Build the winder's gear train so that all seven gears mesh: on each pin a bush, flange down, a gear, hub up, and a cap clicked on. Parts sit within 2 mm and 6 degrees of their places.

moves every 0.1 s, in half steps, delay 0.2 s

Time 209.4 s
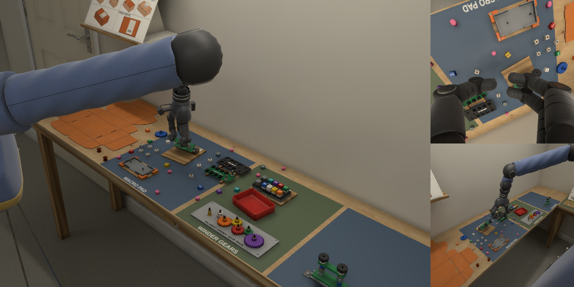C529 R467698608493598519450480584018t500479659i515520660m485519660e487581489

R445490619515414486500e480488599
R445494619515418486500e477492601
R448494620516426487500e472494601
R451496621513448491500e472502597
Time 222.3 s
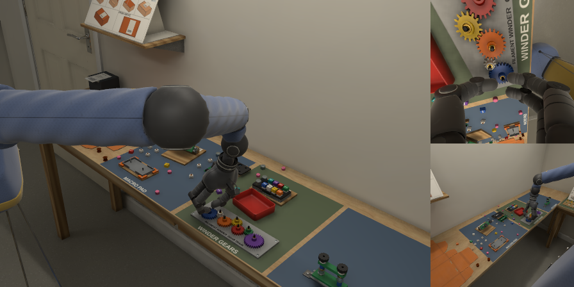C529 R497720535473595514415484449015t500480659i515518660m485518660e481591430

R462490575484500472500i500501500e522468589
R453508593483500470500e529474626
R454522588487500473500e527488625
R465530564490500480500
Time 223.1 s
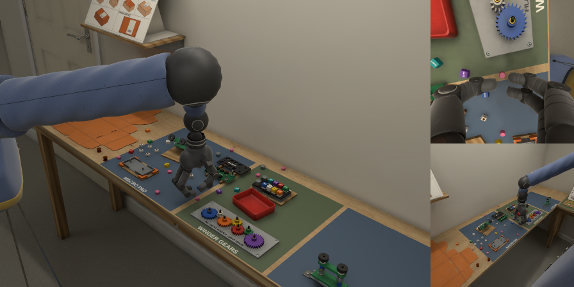C529 R486725557500600500413500451017t500480659i515519660m485519660e488587462

hold
hold
R498498501
hold
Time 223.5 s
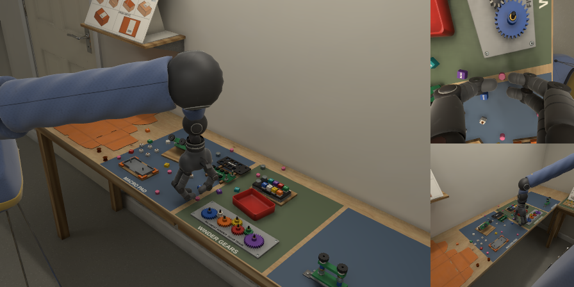C529 R486725557500600500413500451017t500480659i515519660m485519660e488587462

hold
hold
hold
R498506501t500501500i500499500m500499500
R498514501t500502499
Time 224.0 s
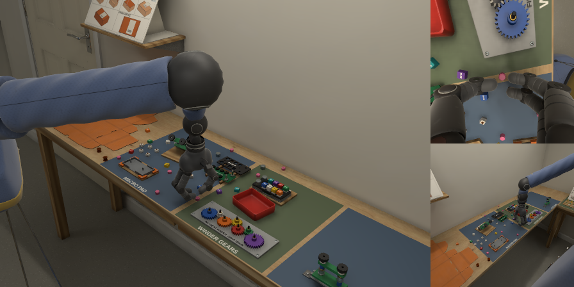C529 R486726557500600500413500451017t500480659i515519660m485519660e488587462

R498518501t500505500i500495500m500495500
R498514501i500495500m500495500
R497508499t500504500i500495500m500495500
Rt500503500i500495500m500495500
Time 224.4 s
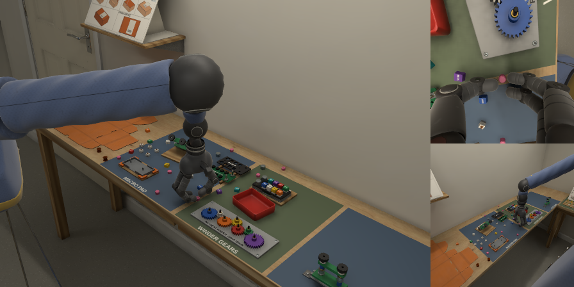C529 R486729557500600500413500451010t500483659i515516660m485516660e488590462

Rt500498500i500501500m500495500
R498498501i500501500m500495500
Rm500495500
Rt500502499i500497499m500500499
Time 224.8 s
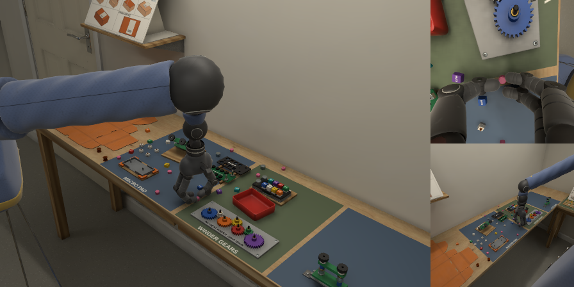C529 R486730557500600500413500451007t500483659i515515660m485510660e489590462

Rt500503499
R498496501
R498486501
R498478501
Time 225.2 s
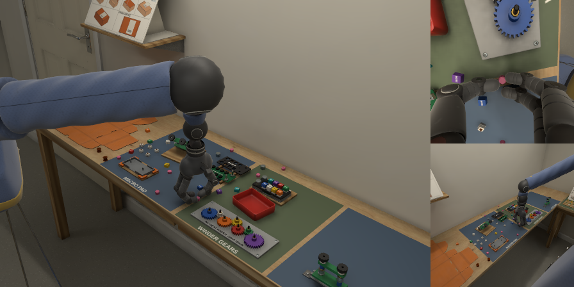C529 R486730557500600500413500451006t500484658i515514660m485510659e489590462

R496482502
hold
hold
hold
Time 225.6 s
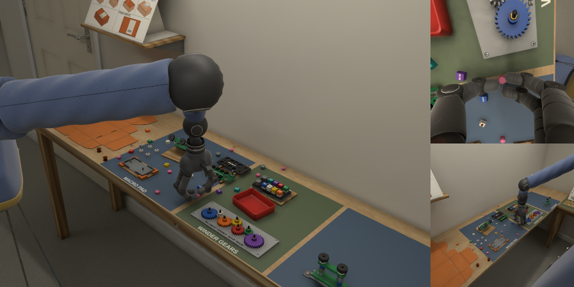C529 R486727557500600500413500451006t500484658i515514660m485510659e488589462

R501482493
R505468484e492480479
R513460469
R519462453
R528466435
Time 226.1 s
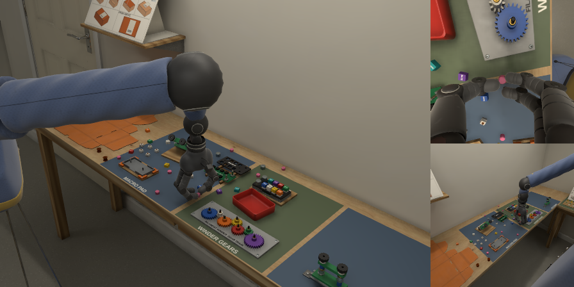C529 R487723555500600500413501451006t500484658i515514660m485510659e487585457

R530470427
R528480430498500501500e481492436
R523490444
R515506468
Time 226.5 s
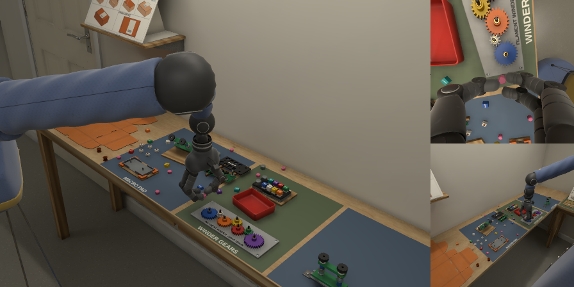C529 R494717539500600501413500451006t500484658i515514660m485510659e482582442

R506520486
R501516497
hold
hold
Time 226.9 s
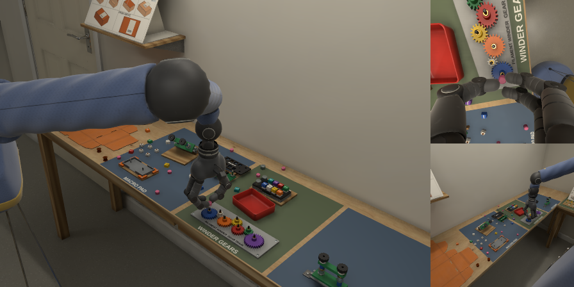C529 R497719534500600500413500451006t500484658i515514660m485510659e482584439

hold
hold
hold
hold
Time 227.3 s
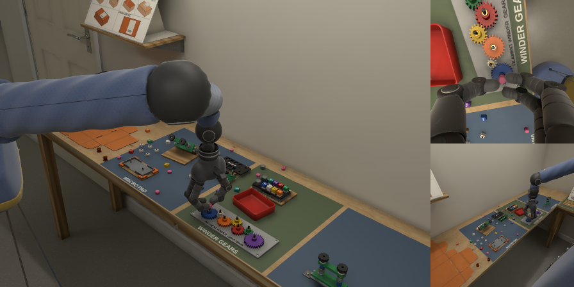C529 R497719534500600500413500451006t500484658i515514660m485510659e482584439

R496498502
R496500502
R496504502
R498504501e504524494
R498504501e504532491
R498506501e504532491
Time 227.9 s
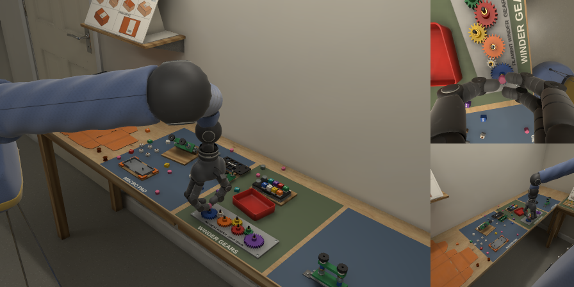C529 R496720534500600500413500451006t500484658i515514660m485510659e482586439

R498506501e504522494
R498504501
R496500502
hold
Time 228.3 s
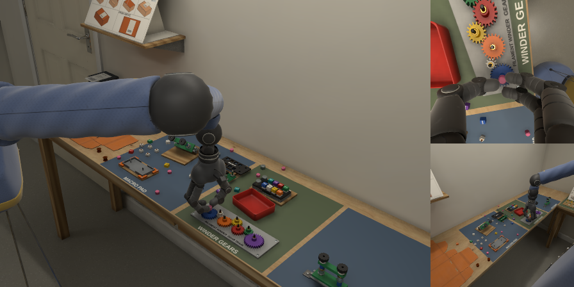C529 R497722534500600500413500451006t500484658i515514660m485510659e483590437

hold
hold
Rt500501500i500498499
Rt500500501i500499500
Rt500498500i500502500m500502500
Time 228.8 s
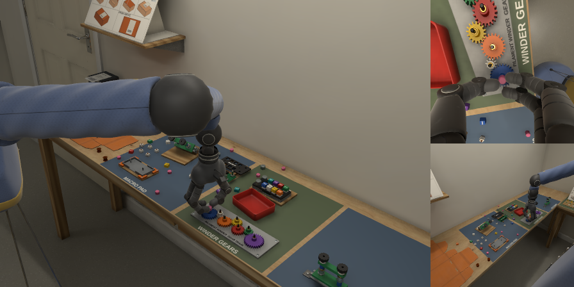C529 R496722534500600500413500451006t500484658i515514660m485510659e483590437

Rt500497500i500503500m500503500
Rt500497499i500504500m500504500
hold
Ri500501500m500505501
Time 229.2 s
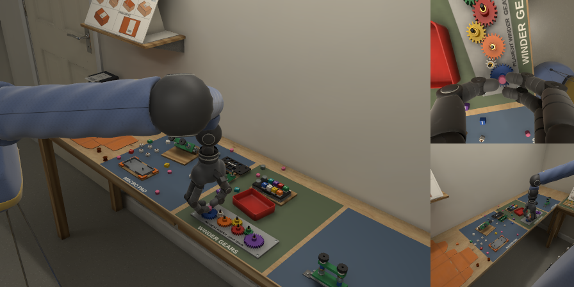C529 R496722534500600500413500451010t500482659i515516660m485512659e483590437

hold
Rt500500501
hold
R498486501t500498501i500501500m500503500
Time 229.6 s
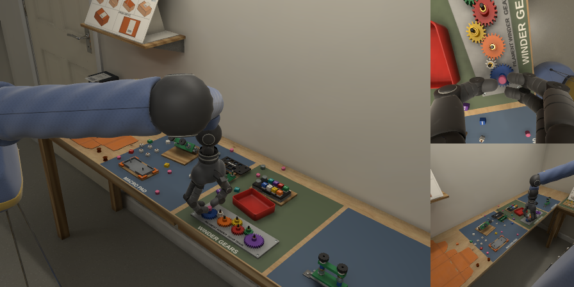C529 R496722534500600500413500451014t500481658i515518660m485517660e483590437

R498470501
R507458514502500504500
R524458535504498507500
R543466559504498512500
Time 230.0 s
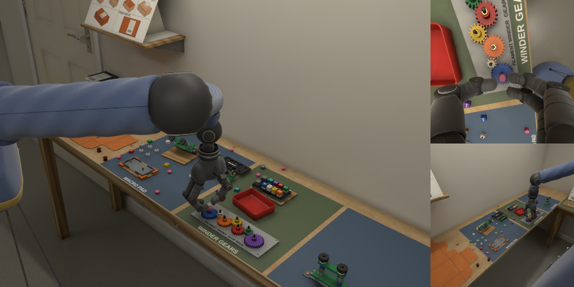C529 R497718535499600501413500451018t500479659i515519660m485519660e482588437

R557476579504498513500e519498569
R565484590506498513500e521500586
R566490592505500511500
R567494594505500511500
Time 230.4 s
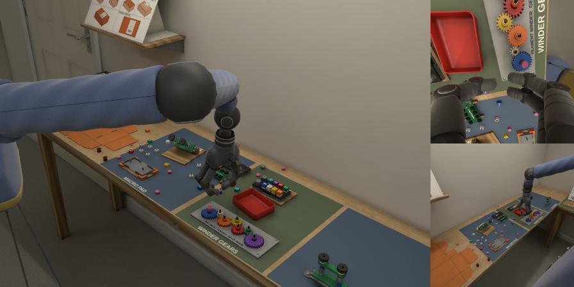C529 R510712553489599504414492449018t500479659i515519660m485520660e486586451

R567498594505498511500
R568502596506498508500
R567508594506500508500e510526618
R565514590505500506500
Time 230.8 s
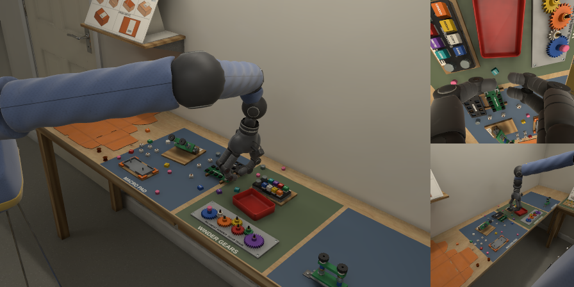C529 R523712570481598507416487448018t500479659i515519660m485520660e489590473

R561518586505500506500
R553526574504500504500
R540534558
R525538537502498499500
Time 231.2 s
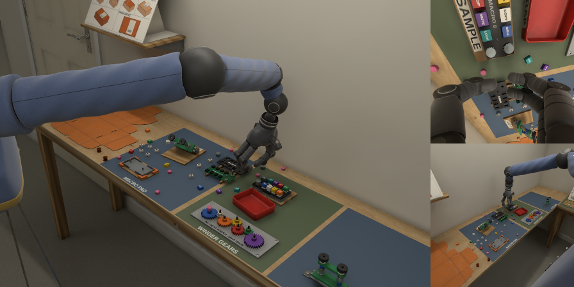C529 R538718590474596510417483447018t500479659i515519660m485520660e490597498

R510538515
R502528504
R497512499
hold
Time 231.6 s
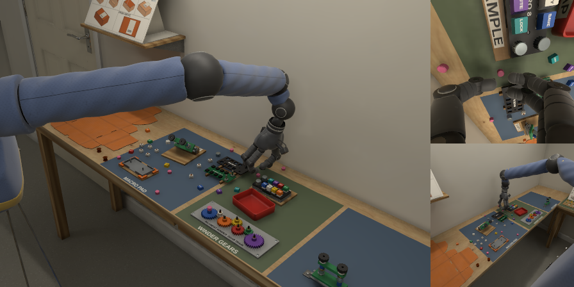C529 R540725594474596511417483446018t500479659i515519660m485520660e489603507

hold
hold
hold
hold
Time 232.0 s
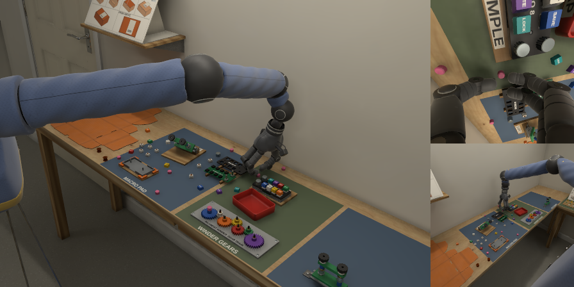C529 R540725594474596511417484446018t500479659i515519660m485520660e489603507

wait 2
R498506501t500501500i500499500
R497514499t500503499i500498499m500498500
R497518499t500505500i500496500m500497500
R497514499t500505500i500495500m500495500
R496508500t500504500i500495500m500495500
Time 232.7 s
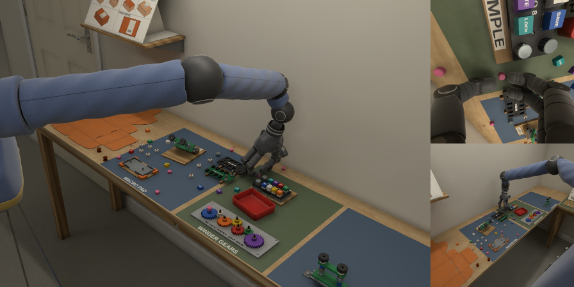C529 R540727593474596511417484446016t500480659i515518660m485519660e489605507

Rt500503500i500495500m500495500
Rt500498500i500500499m500495500
Rm500495500
Ri500501499m500495500
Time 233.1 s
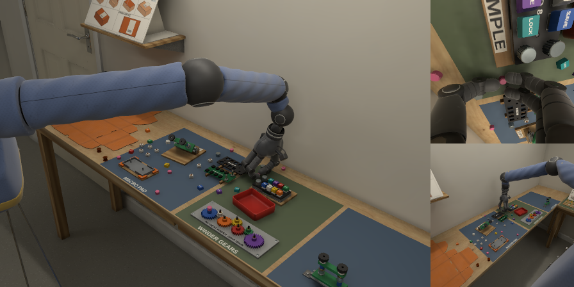C529 R540729593474596511417484446007t500484659i515514661m485513660e489606507

Rt500501500m500500499
Rt500503499i500498500m500500499
R498496501m500500499
R498486501
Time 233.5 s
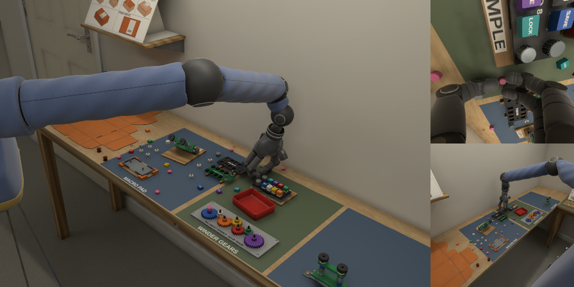C529 R540729593474596511417484446007t500483659i515515660m485509660e489606507

R496478502
R496480500i500498499
hold
hold
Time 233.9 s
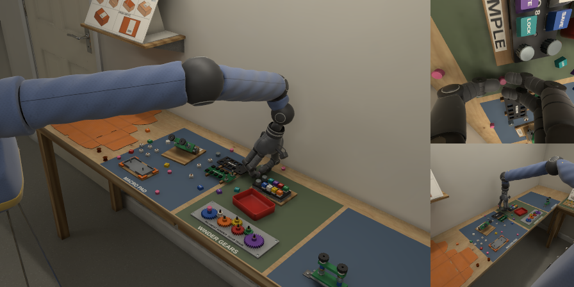C529 R540726594474596511417484446005t500485658i515514660m485509659e489604507

R498498501
R498494501
R498478501i500498499
R494460496
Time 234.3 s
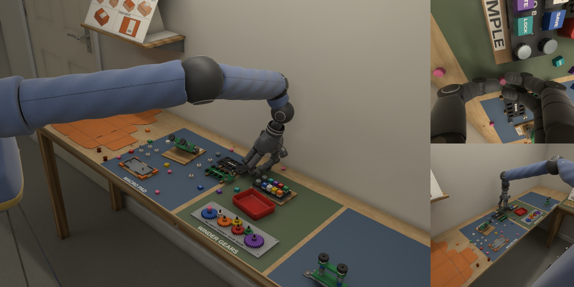C529 R540726593474596511417484446004t500485658i515514660m485509659e489604507

R479452481497500499500
R463452458
R451456433496498502500
R447458412496496502500
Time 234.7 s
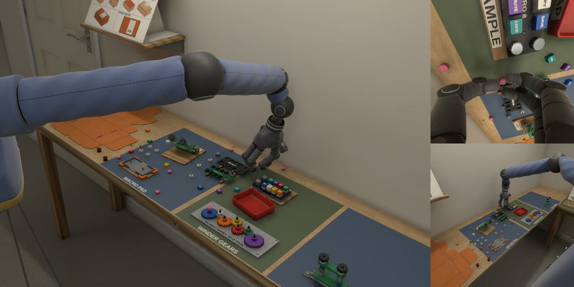C529 R538719591475596510417484446004t500485658i515514660m485509659e490598499

R451466397495494503500i500497499e499464409
R458472389493494504500t500502500m500499500
R463482386493494504500
R467490385493494504500
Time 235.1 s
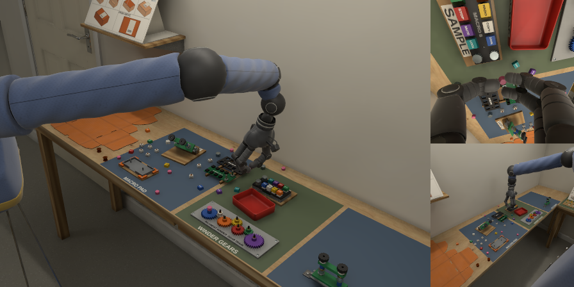C529 R528711571474596507419482444004t500485658i515513660m485509659e489589477

R468498382492494502500t500502499
R465508385492494502500i500497498m500499500
R458514394495496503500e487498424
R452520403495496503500
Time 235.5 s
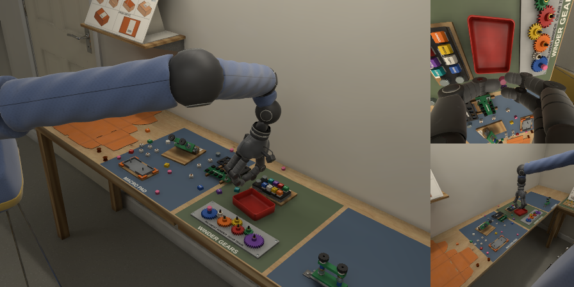C529 R521710547474596501421479442003t500485659i515513660m485508659e487586457

R451520419496496502500
R454518440
R467522461
R481524480
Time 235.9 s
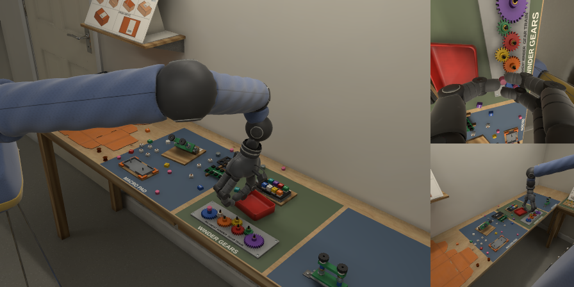C529 R512715528473596499423477441003t500485658i515513660m485508659e483587441

R490514494
R496502500
hold
hold
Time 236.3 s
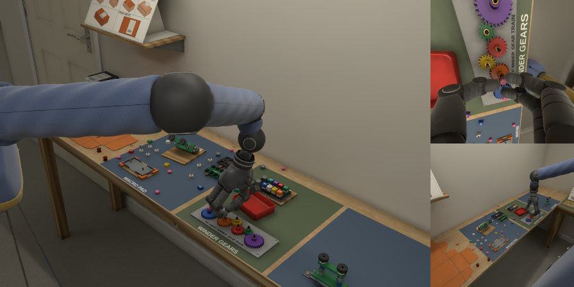C529 R508719524472596498423477441003t500485658i515513660m485508659e483589438

hold
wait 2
R499498503
R501500502
R500502500
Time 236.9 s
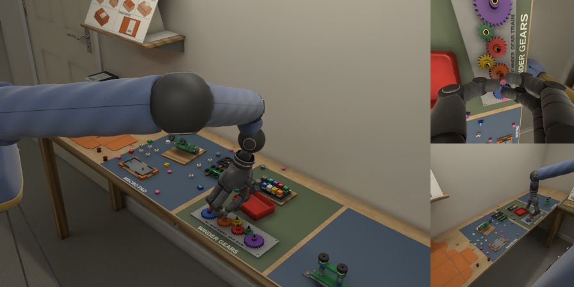C529 R509719524472596498423477441003t500485658i515513660m485508659e483589439

R498504501
R496506502
R496506502
R498504501
